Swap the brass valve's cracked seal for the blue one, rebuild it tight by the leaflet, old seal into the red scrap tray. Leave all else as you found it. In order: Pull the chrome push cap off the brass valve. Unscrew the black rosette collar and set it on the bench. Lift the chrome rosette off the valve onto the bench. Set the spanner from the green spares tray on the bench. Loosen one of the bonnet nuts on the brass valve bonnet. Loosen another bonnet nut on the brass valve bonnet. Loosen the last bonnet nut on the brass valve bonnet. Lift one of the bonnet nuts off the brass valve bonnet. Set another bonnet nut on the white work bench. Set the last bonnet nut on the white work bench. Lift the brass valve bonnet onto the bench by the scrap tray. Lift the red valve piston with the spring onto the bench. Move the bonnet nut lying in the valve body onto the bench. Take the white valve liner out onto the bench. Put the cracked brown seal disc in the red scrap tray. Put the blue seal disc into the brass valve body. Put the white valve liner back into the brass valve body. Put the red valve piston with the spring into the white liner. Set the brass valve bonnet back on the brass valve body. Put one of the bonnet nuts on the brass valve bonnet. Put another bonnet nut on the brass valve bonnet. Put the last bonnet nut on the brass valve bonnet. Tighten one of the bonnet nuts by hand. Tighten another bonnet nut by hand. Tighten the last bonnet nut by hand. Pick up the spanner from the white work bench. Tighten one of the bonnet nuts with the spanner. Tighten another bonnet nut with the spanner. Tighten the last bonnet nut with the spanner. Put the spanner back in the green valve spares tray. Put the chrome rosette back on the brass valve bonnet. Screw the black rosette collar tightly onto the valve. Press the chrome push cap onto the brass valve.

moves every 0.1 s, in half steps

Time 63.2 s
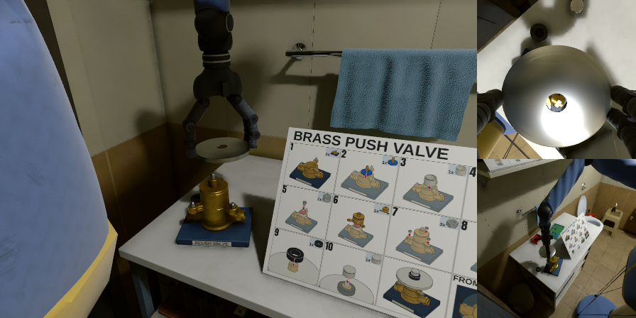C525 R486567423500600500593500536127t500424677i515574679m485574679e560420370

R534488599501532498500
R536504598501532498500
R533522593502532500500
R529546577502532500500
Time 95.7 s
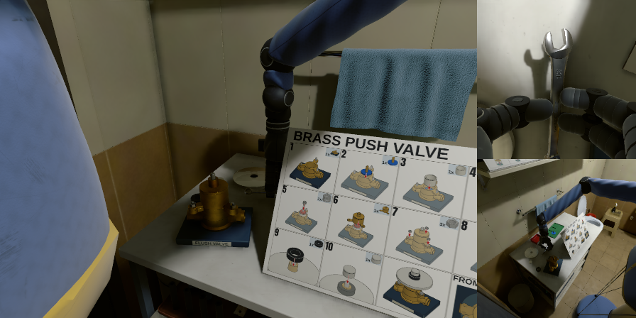C525 R519611434500600496488496401006t500485658i515513660m485513660e576470360

R473526500504468499500
R489526499
R498522499
R500514500t500502499i500497498m500497498
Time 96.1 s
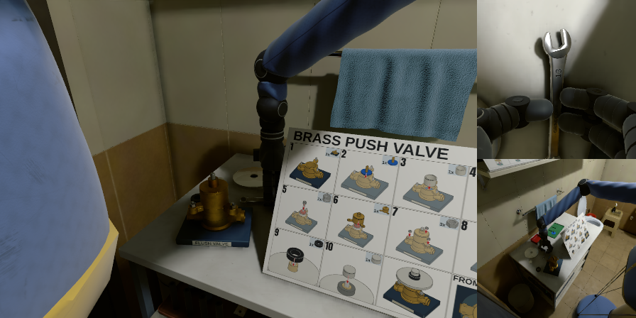C525 R517617434500600497497497400006t500484659i515513659m485512660e573473362

R498504499t500501500i500499500m500499500
Rt500500499i500501500m500501500
Rt500499499i500503500m500503500
Rt500496500i500505500m500506500
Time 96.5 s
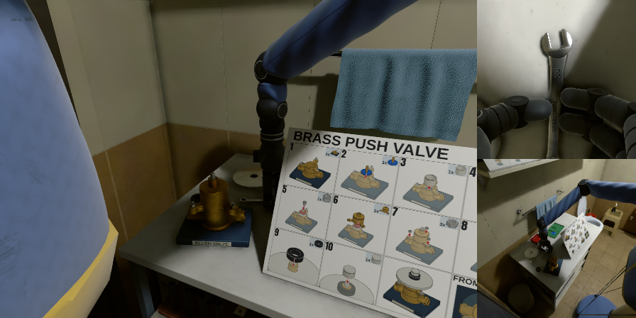C525 R517617434500600498497498400009t500483658i515514659m485514660e573473362

Rt500494500i500506500m500507500
Rt500496500
hold
hold
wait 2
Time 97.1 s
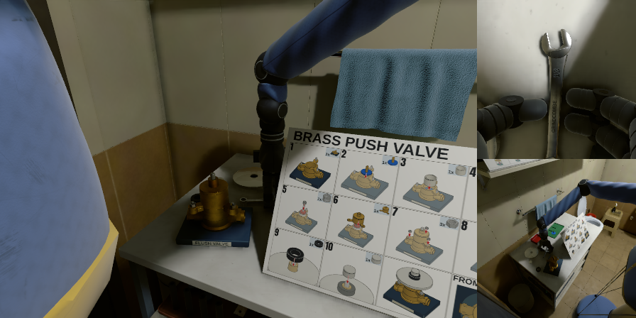C525 R517617434500600498497498400019t500478658i515519660m485520660e573473362

R498488499
R498478499
R498468500
R500466500
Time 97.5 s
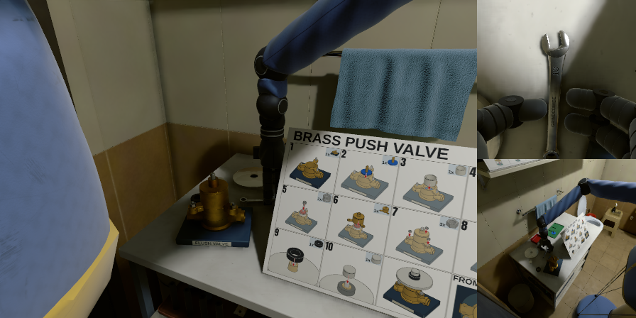C525 R517613434500600498497498400019t500478658i515519660m485520660e574471362

R498476500
R498490499
R498496499
hold
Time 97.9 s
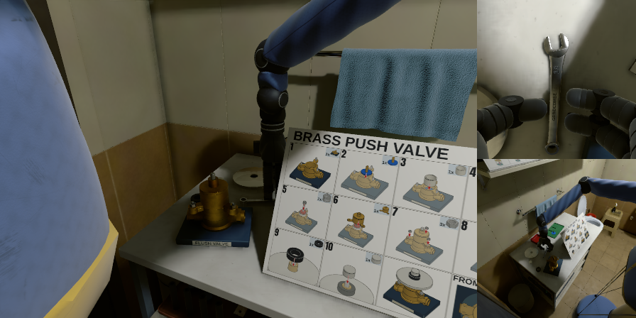C525 R517610434500600498497498400019t500478658i515519660m485520660e575469362

hold
R496508499
R496520501500498500500
R496524499e487516507
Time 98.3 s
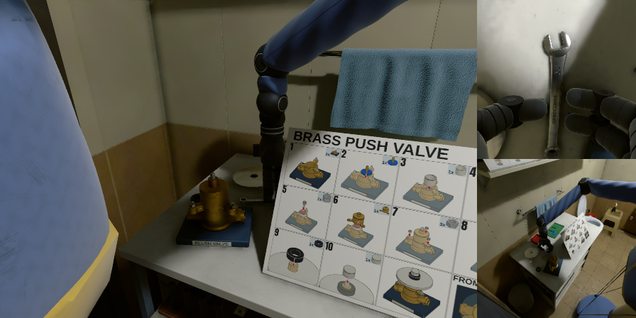C525 R517614434500600497497497400019t500478658i515519660m485520660e574471362

R498520500e491512504
R498516500
R500514498
R500508498
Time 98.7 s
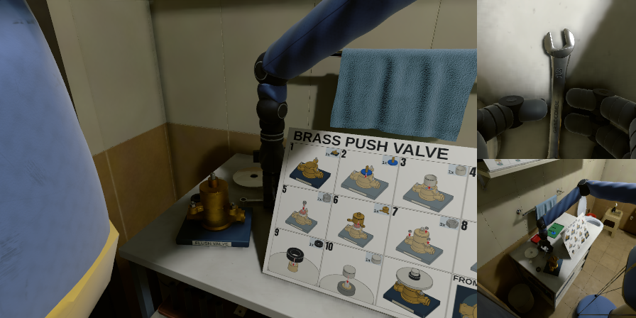C525 R516617434500600498498498400019t500479658i515519660m485520660e572473363

Ri500501501
Rt500500501
Rt500504501i500496500m500496500
Ri500495500
Rt500504501m500495500
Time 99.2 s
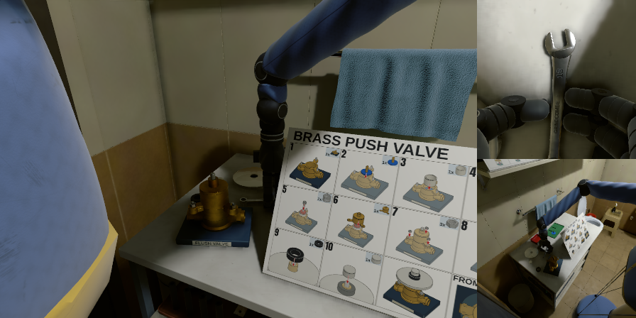C525 R517617434500600498498498400013t500482658i515517660m485518660e572473363

Rt500503501i500495500m500495500
Ri500495500m500495500
Rt500499501i500500501m500495500
Rt500499500i500500499m500500499
Rt500501499i500498499m500499499
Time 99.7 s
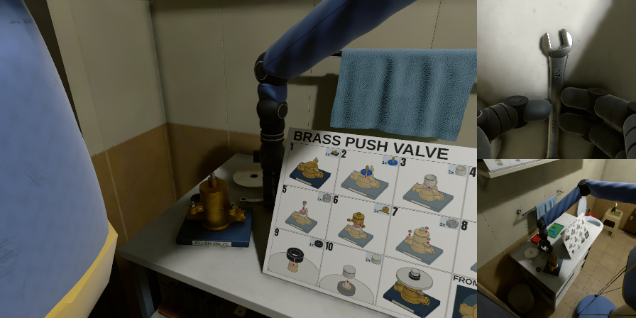C525 R517617434500600498498498400008t500483658i515514660m485513660e572473363

Rt500502499
hold
Rm500498499
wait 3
R497500497
R497494497
R498488499
